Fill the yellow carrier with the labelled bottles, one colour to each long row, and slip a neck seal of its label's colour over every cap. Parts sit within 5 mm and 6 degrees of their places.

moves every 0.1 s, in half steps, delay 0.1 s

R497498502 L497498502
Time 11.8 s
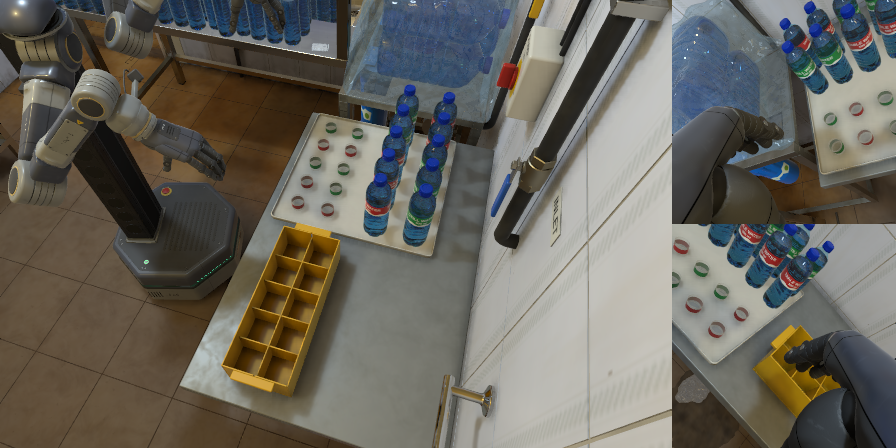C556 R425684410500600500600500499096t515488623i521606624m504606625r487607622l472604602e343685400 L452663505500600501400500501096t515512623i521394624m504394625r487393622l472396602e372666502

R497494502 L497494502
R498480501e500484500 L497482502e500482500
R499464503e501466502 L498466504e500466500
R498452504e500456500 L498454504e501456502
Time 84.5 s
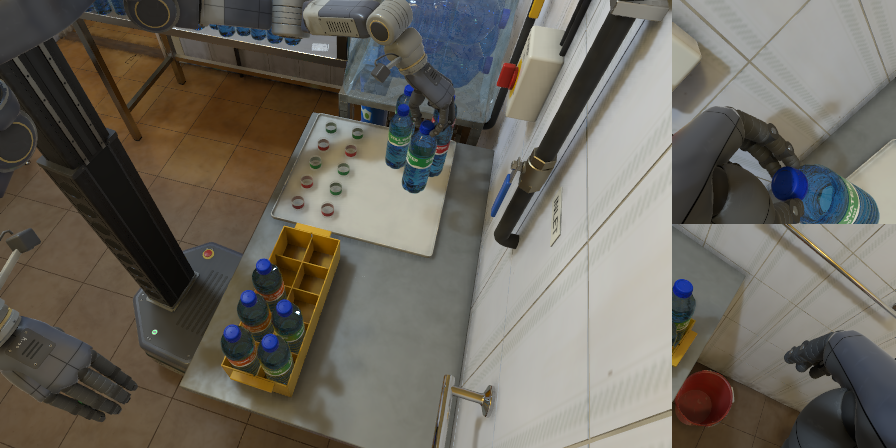C556 R416662294500600500592500460096t515488623i521606624m504606625r487607622l472604602e337663317 L549674427501600500411500546021t513471624i525436625m506435625r490457556l478458551e475649494

L426496420498522501500i496514495m499516493e503508477
L424496421500522500500t505472489e505506472
L423496420500520500500e506504466
L425496419500522500500t505469487i497516494m500517492e506504462
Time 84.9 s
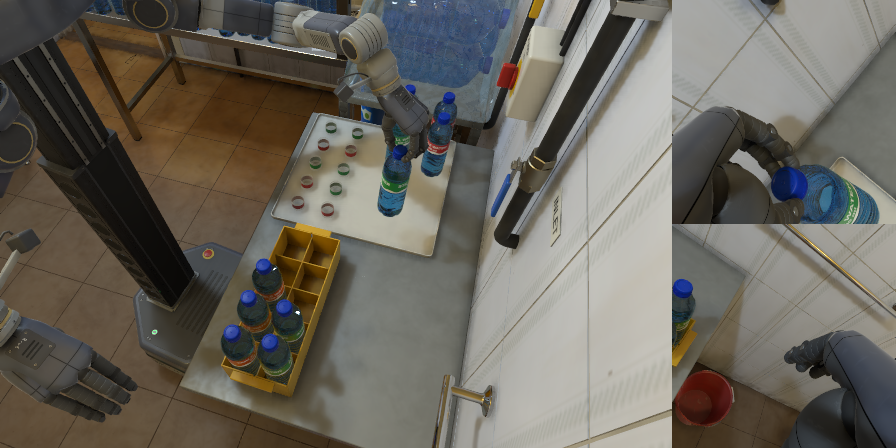C556 R416661294500600500592500460096t515488623i521606624m504606625r487607622l472604602e337663317 L533674409500600500420500560021t513471624i524435625m505435625r490457556l478458551e476652490

L426496420498522501500t505468487i497518494m501518492e506500459
L424496421498522501500t505467485i497518493e507498457
L424494421500522500500m500518491e507496452
L426494420500520500500t505467486e506494446
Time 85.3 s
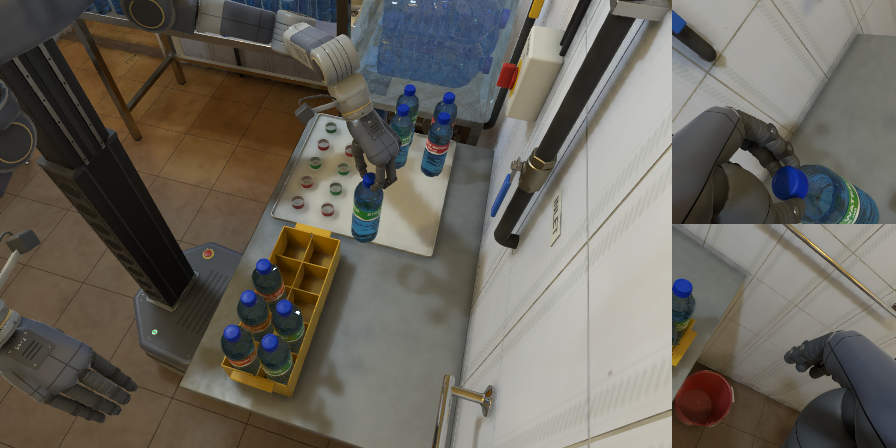C556 R416662294500600500592500460096t515488623i521606624m504606625r487607622l472604602e337663317 L517675390500600500431500573021t514471624i525435625m506435625r490457556l478458551e477652481

L426494420500520500500e504492442
L424496421500522500500e501494442
L425496423498522501500e498492441
L428496424498520501500e496490438
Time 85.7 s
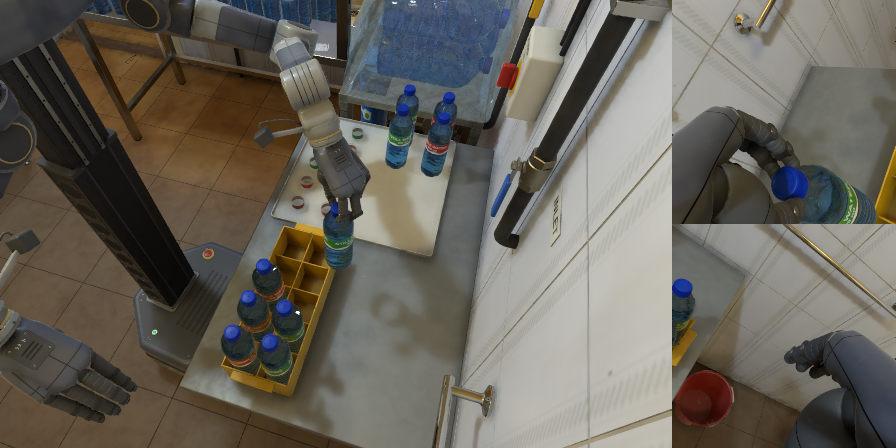C556 R416662294500600500592500460096t515488623i521606624m504606625r487607622l472604602e337663317 L501674372500600501444500583020t514471624i525435625m505435625r490457556l478458551e478651469

L433494428500520500500e493488437
L438494437500518500500e490492443
L450494450498514501500e491492457
L464496465498510501500e493494467
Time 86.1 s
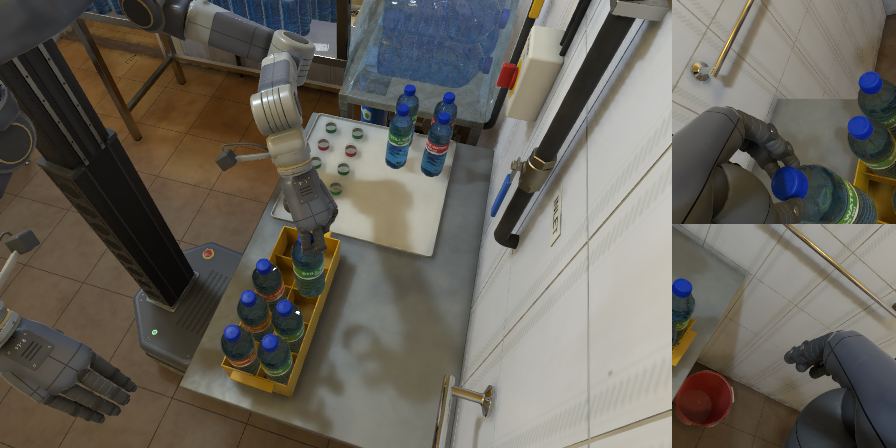C556 R416662294500600500592500460096t515488623i521606624m504606625r487607622l472604602e337663317 L487674356500600501457499590020t514471624i525435625m505435625r490457556l478458551e476649455

L477494481499506498500e495496480
L489494493499504498500e497496488
L495494499e499496494
Li496519493e499498498
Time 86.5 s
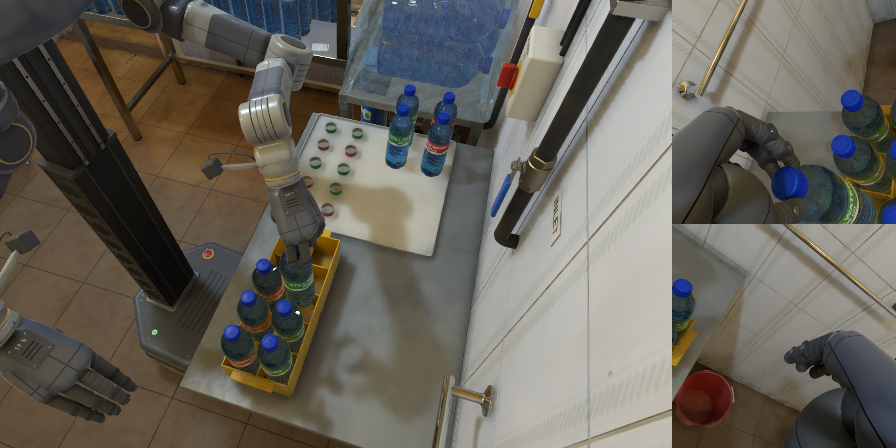C556 R416662294500600500592500460096t515488623i521606624m504606625r487607622l472604602e337663317 L483674351500600500461500592020t514471624i525435625m505435625r490457556l478458551e475648450

hold
L498496504t506466486
hold
hold
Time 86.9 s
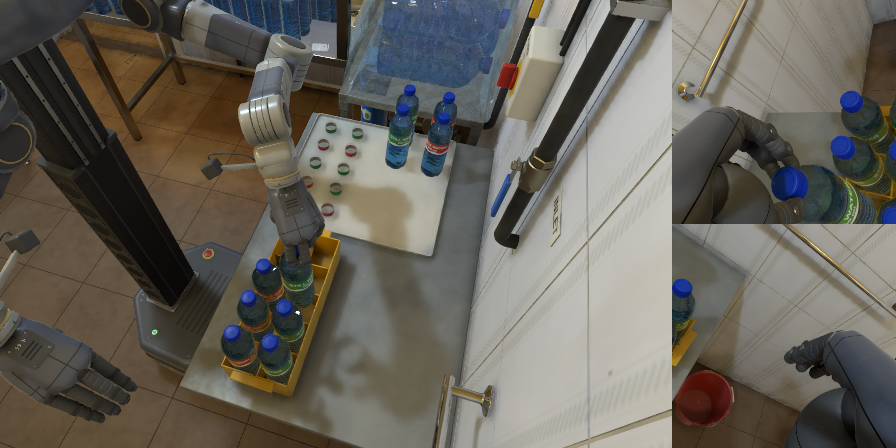C556 R416662294500600500592500460096t515488623i521606624m504606625r487607622l472604602e337663317 L483674351500600500461500592021t515471624i524435625m505436625r490457556l478458551e475648450

hold
L499496505
hold
L499494505
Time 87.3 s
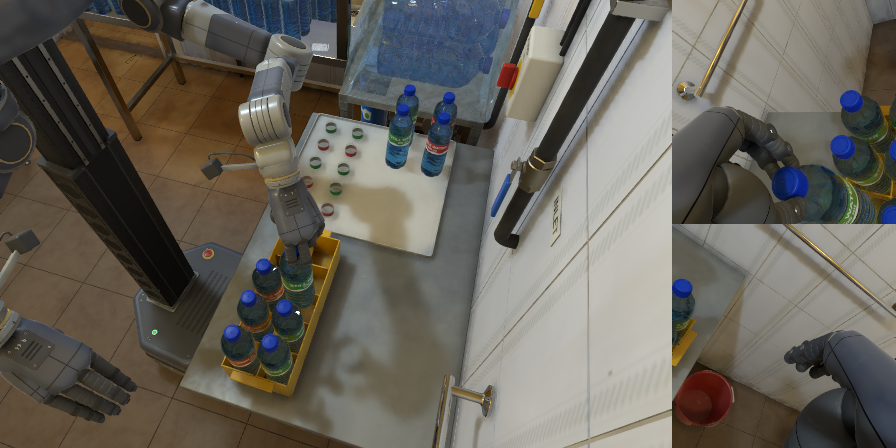C556 R416662294500600500592500460096t515488623i521606624m504606625r487607622l472604602e337663317 L483675351500600500461500592021t515471624i524435625m504436625r490457556l478458551e475648450

Lt504467486
hold
L498498504
L498502504
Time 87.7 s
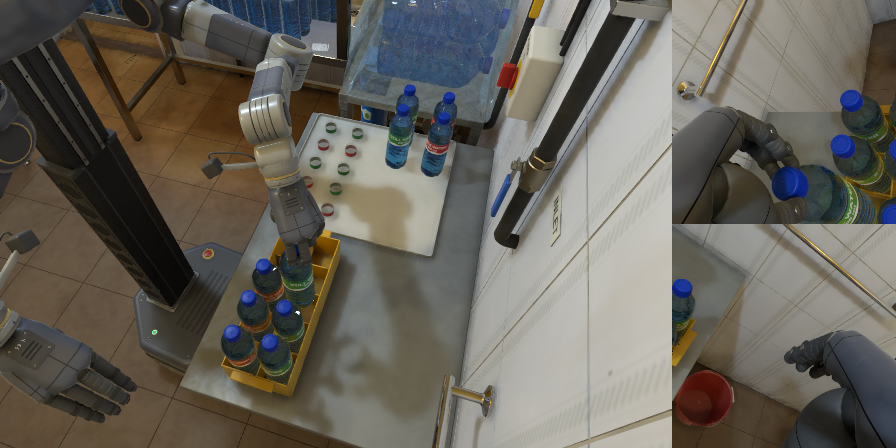C556 R416662294500600500592500460096t515488623i521606624m504606625r487607622l472604602e337663317 L483674352500600500461500592021t515471624i524435625m504436625r490457556l478458551e475648451

L498508504
L497518502
L497532502
L497544502
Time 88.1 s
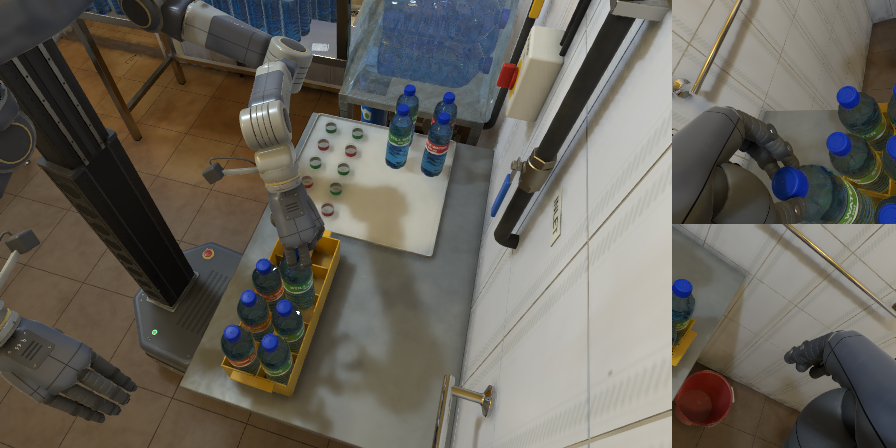C556 R416662294500600500592500460096t515488623i521606624m504606625r487607622l472604602e337663317 L482679351500600500461500592021t515471624i524435625m504436625r490457556l478458551e475650451

L498554504
L498558504e492526509
L498554504e492522507
L498544504e491520505
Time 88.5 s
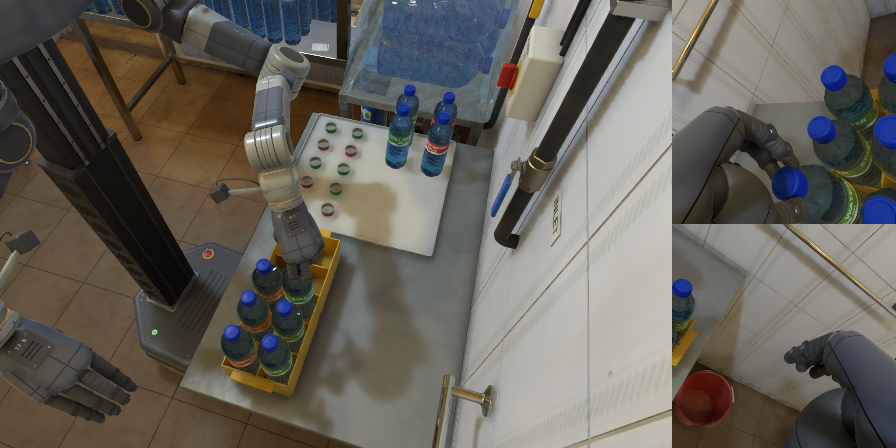C556 R416662294500600500592500460096t515488623i521606624m504606625r487607622l472604602e337663317 L482692351500600500461500592021t515471624i524435625m504436625r490457556l478458551e473656453

L498530504t503467486m501517493e494514501
L499516503e496508500
L499510503t501483495i498510497m501509497e497504499
L498504504t501500500i499500500m499500500
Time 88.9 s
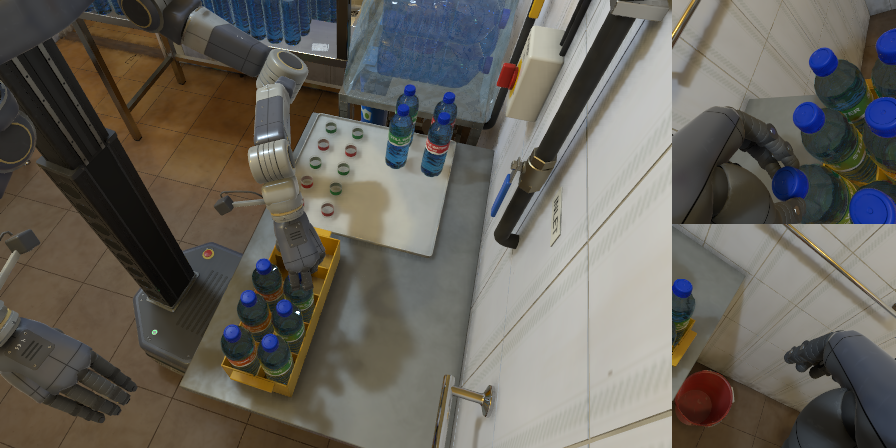C556 R416662294500600500592500460096t515488623i521606624m504606625r487607622l472604602e337663317 L482698351500600500461500592021t515471624i524435625m505436625r490457556l478458551e471660453

Lt501501500i500498500m499499499
Lt501502500i500497500m499497500
Lt500503500i500497500m500497500
Lt500508500i500493500m500492500r500501502l500501501
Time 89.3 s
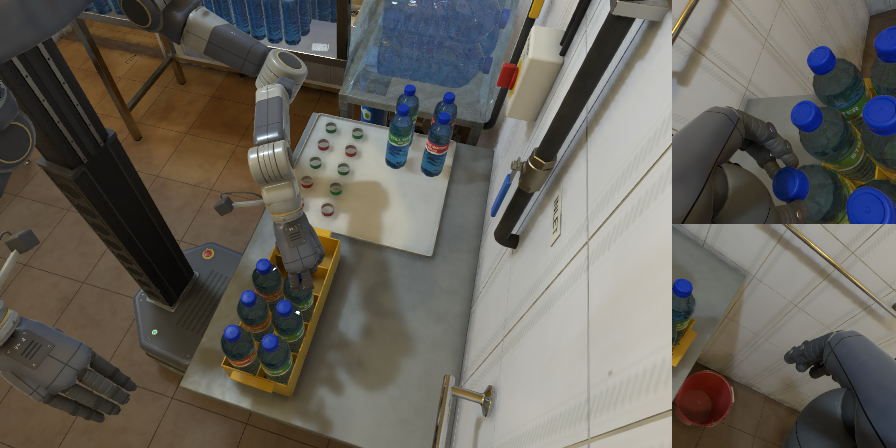C556 R416662294500600500592500460096t515488623i521606624m504606625r487607622l472604602e337663317 L482699351500600500461500592027t515475624i524432625m504433625r490457556l478458551e471660454

L499500503t500510500i500492500m501492500r500501504l501503503
Lm502494500l501502505
Lt500502500r500501506l500501503
Ll500500502
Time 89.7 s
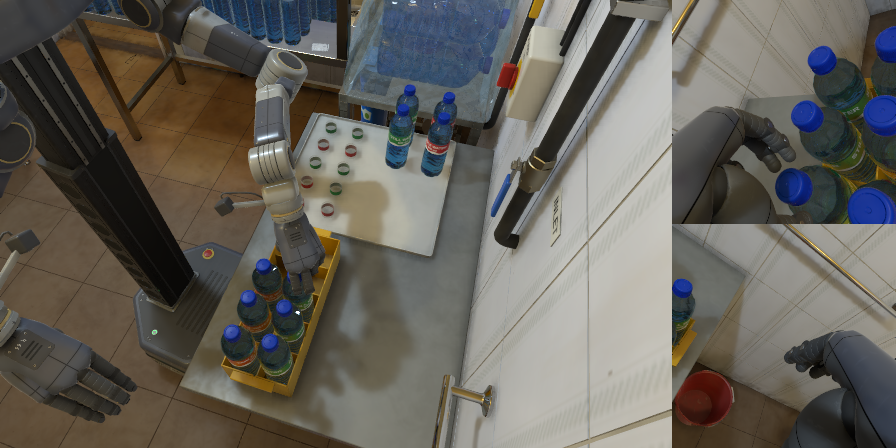C556 R416662294500600500592500460096t515488623i521606624m504606625r487607622l472604602e337663317 L482699351500600500461500592045t515484624i524424625m506425625r490459560l479461555e471660454

Lt500498500i499500500r500501505l500500502
L498492504r500500502
L498478504r500500502l500500502
L500466504
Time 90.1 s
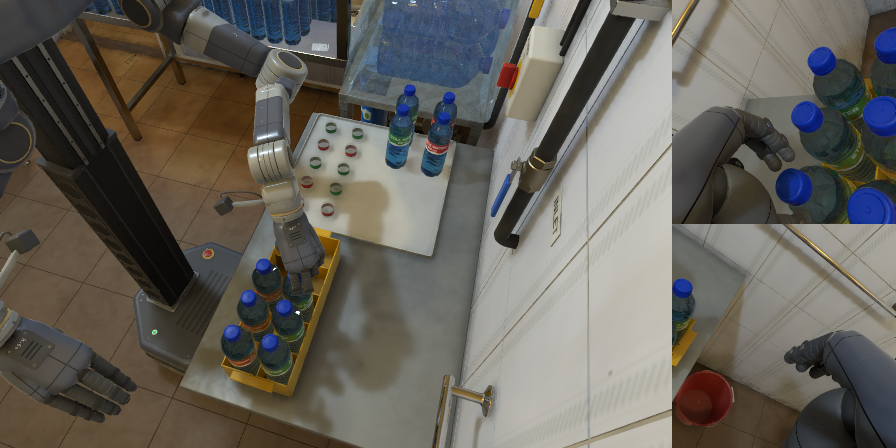C556 R416662294500600500592500460096t515488623i521606624m504606625r487607622l472604602e337663317 L482698351500600500461500592043t515483624i523424625m506424625r490460565l478461557e471660454

L503464510500498500500l501500502
L512468525500494500500
L523476547500488500500
L533484569500484500500e511504551
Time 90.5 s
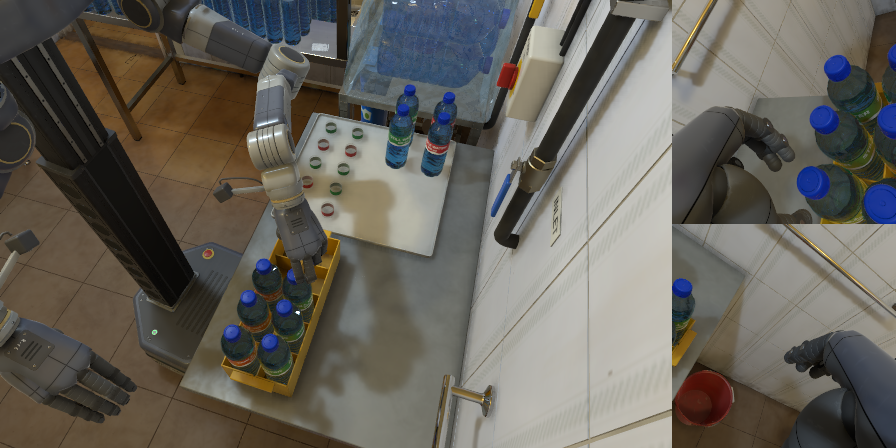C556 R416662294500600500592500460096t515488623i521606624m504606625r487607622l472604602e337663317 L484691355500600500458500591043t515482624i523424625m506424625r490460566l479461559e473657455

L543490586500480500500e509508567
L546494596500478500500e503512572
L547498597500478500500e496514574
L549500596501478502500e492516570
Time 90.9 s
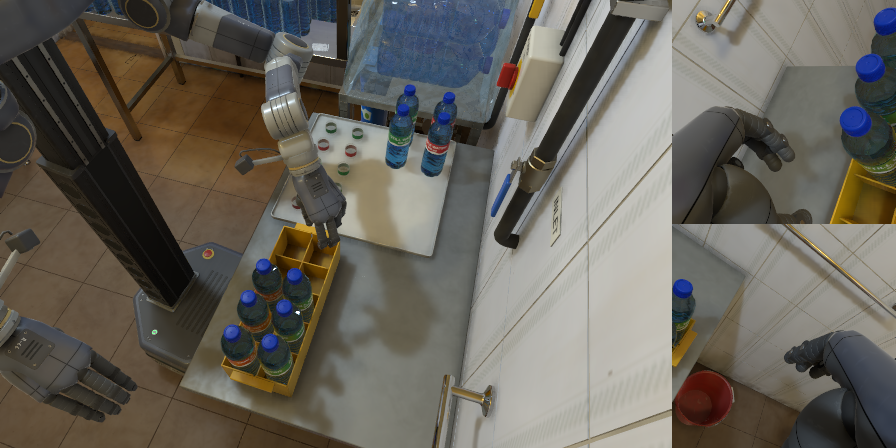C556 R416662294500600500592500460096t515488623i521606624m504606625r487607622l472604602e337663317 L494689374501600500444501583043t515482624i523424625m506424625r490460566l479461559e474660469

L548498595501478502500e488514567
L549498596500478500500e485512566
L549500596500476500500e483510563
L549500596502476499500e480508558
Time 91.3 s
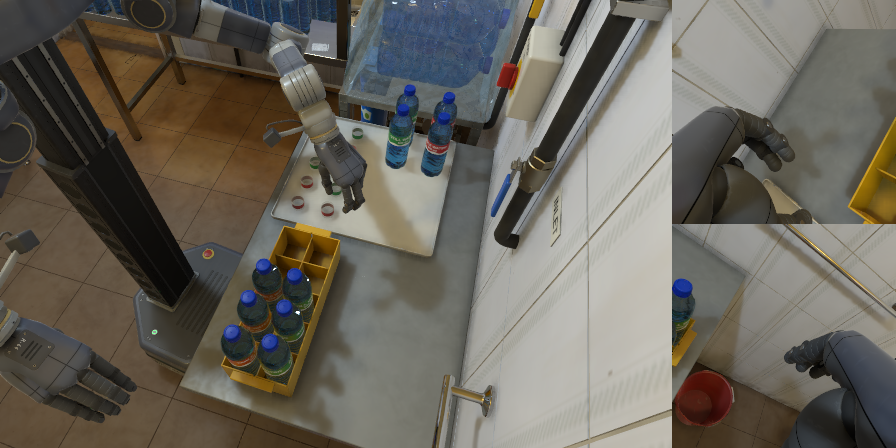C556 R416662294500600500592500460096t515488623i521606624m504606625r487607622l472604602e337663317 L505689395500600499431501572043t515482624i523424625m506424625r490460566l479461559e471663485

L549498596502478499500e478508554
L549498596500478500500e477506552
L549500596501478502500e477504548
L549500596501478502500e477502544
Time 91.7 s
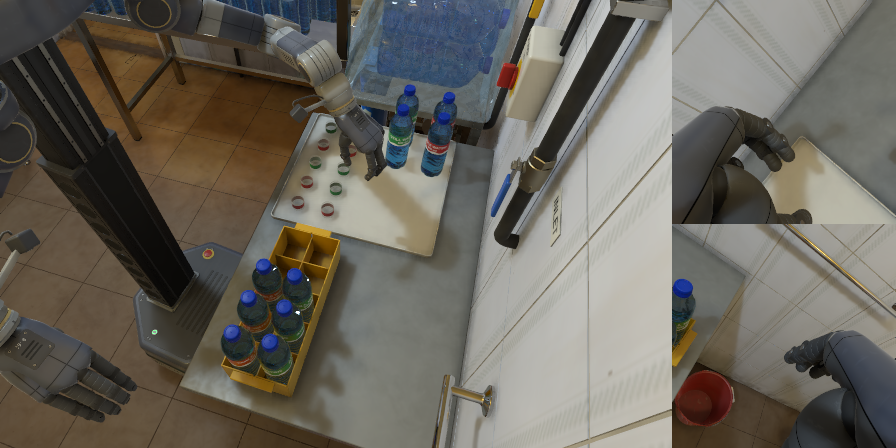C556 R416662294500600500592500460096t515488623i521606624m504606625r487607622l472604602e337663317 L516689416500600500419500559043t515482624i523424625m506424625r490460566l479461559e466665498

L549500596500476500500e477502541
L549498596502476499500e479500535
L548498595502478499500e481498532
L548500595500478500500e483496531
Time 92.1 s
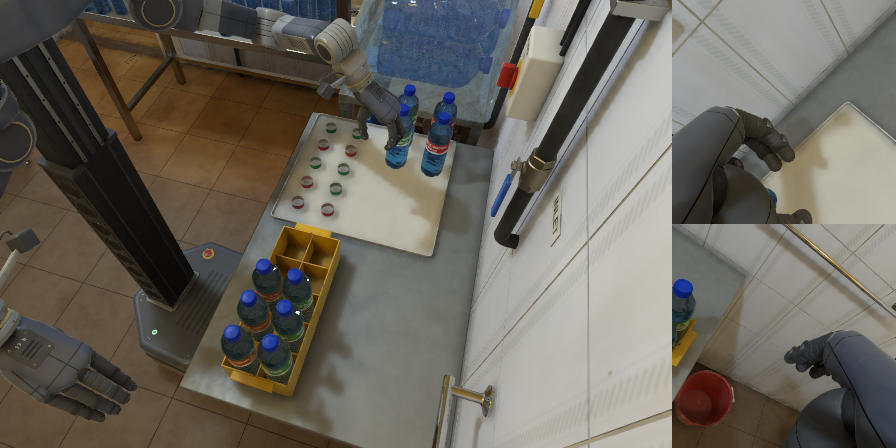C556 R416661294500600500592500460096t515488623i521606624m504606625r487607622l472604602e337663317 L527689437500600500410500543043t515482624i523424625m506424625r490460566l479461559e461666507

L549500596500476500500e486494527
L547498593500476500500e489494520
L544500588502478499500e491492517
L538502577502482499500e495492515
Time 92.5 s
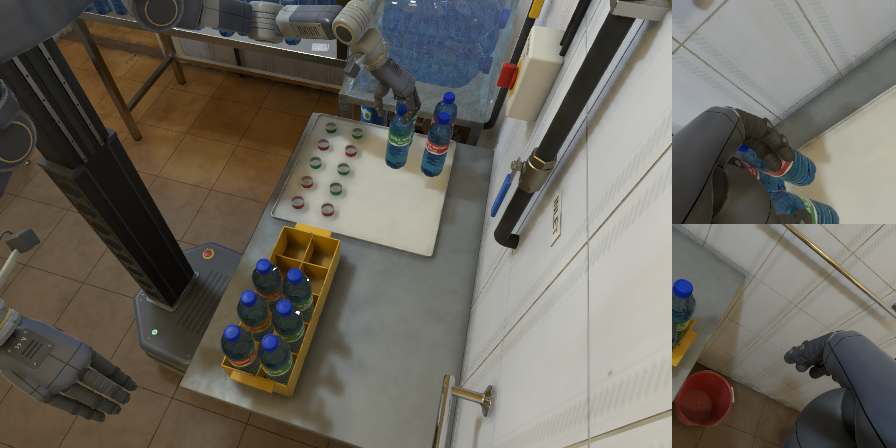C556 R416661294500600500592500460096t515488623i521606624m504606625r487607622l472604602e337663317 L538689458499600500404499527043t515482624i523424625m506424625r490460566l479461559e457665513

L533504564499486498500e497494511
L523506547499488498500
L514508531502492499500
L506508518
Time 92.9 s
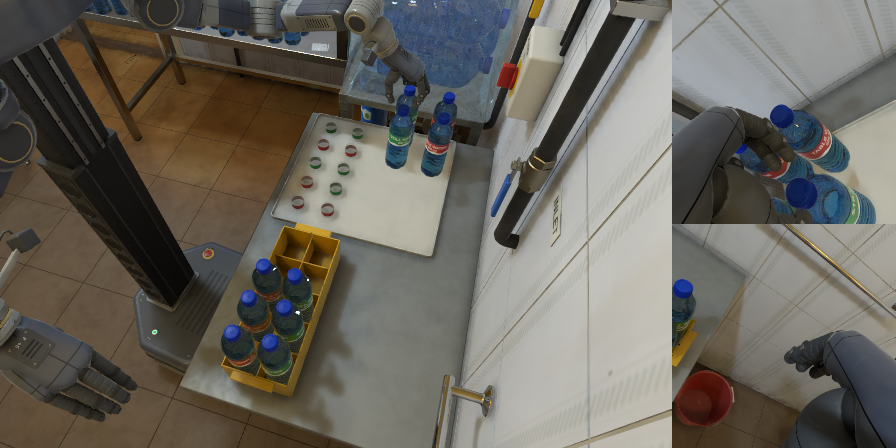C556 R416661294500600500592500460096t515488623i521606624m504606625r487607622l472604602e337663317 L544691470500600500401500516043t515482624i523424625m506424625r490460566l479461559e456664516

L501504506500498500500
hold
hold
hold
hold
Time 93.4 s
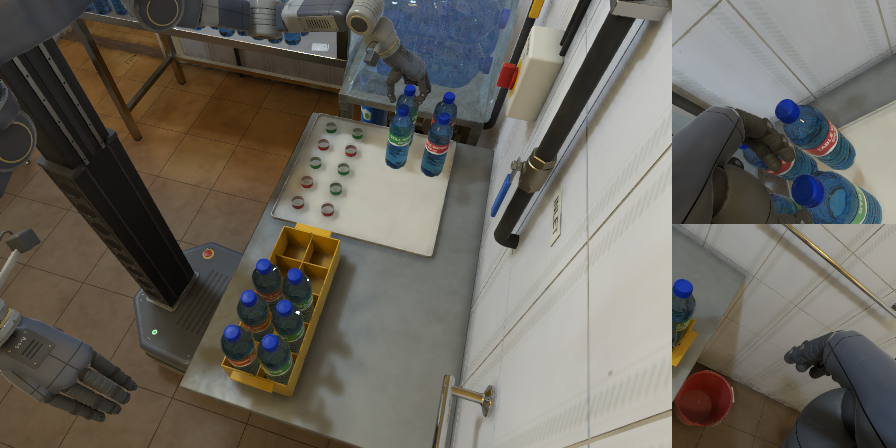C556 R416662294500600500592500460096t515488623i521606624m504606625r487607622l472604602e337663317 L545692472500600500401500515043t515482624i523424625m506424625r490460566l479461559e456664516

hold
L496498498
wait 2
L498500501
hold
L498500501
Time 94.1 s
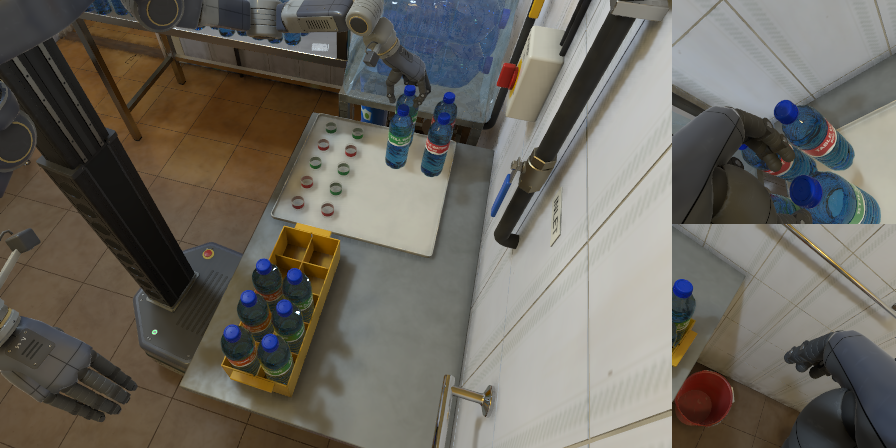C556 R416662294500600500592500460096t515488623i521606624m504606625r487607622l472604602e337663317 L545692471500600500401500515043t515482624i523424625m506424625r490460566l479461559e456664516

L499506503
L499514503
L499524503
L499528503
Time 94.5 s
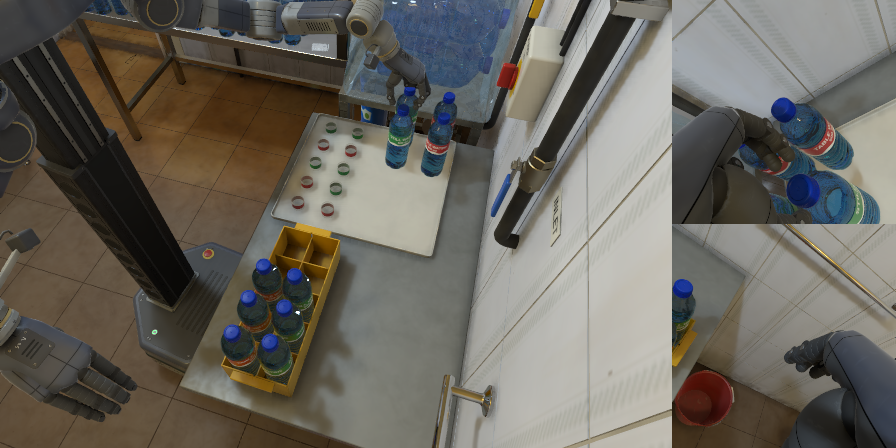C556 R416662294500600500592500460096t515488623i521606624m504606625r487607622l472604602e337663317 L545694471500600500401500515043t515482624i523424625m506424625r490460566l479461559e455665516

L498524501
L498518501t500496500i500504500m500505500
L498510501t500488500i500512500m500512500
Lt499488500i500512500m500512500
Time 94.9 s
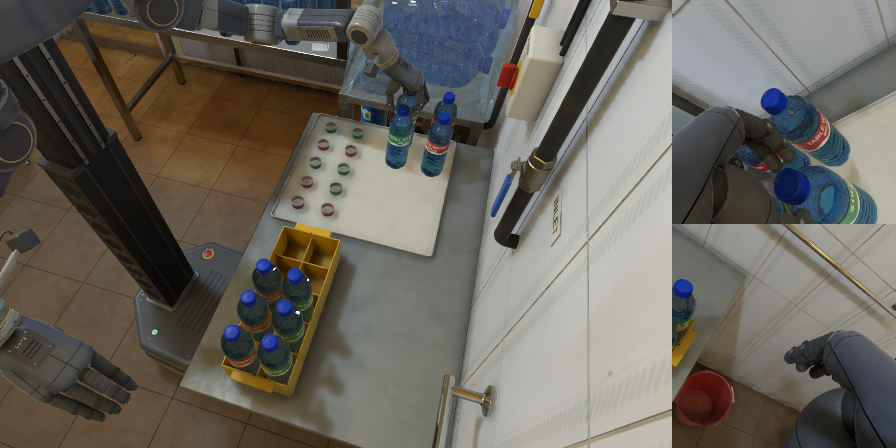C556 R416662294500600500592500460096t515488623i521606624m504606625r487607622l472604602e337663317 L545699472500600500401500515038t516480624i523426625m506427626r490460566l479461559e454667515

Lt499489500i500511500m500506500
Lt500499499i500501499
Lt502482494i499509497m500509496r500500498l500500499
Lt504466486i498517494m499516492r500500497l500500497
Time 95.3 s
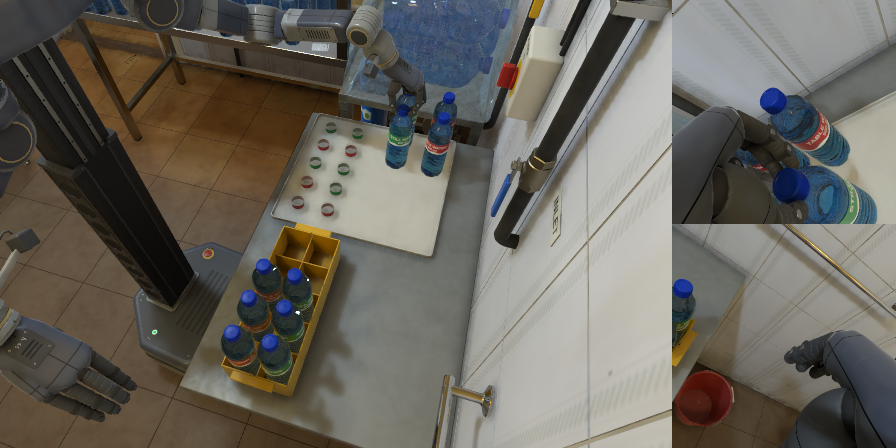C556 R416662294500600500592500460096t515488623i521606624m504606625r487607622l472604602e337663317 L545699471500600500401500515025t515474625i524434626m506435626r490460566l479461559e454668515

Lt506457478i497523491m499521489
Lt506457478r500500497l501500497
L498492501t506457478i495525490m499522489r500500497
L497484502t505459479i494524490r500500497l501499498
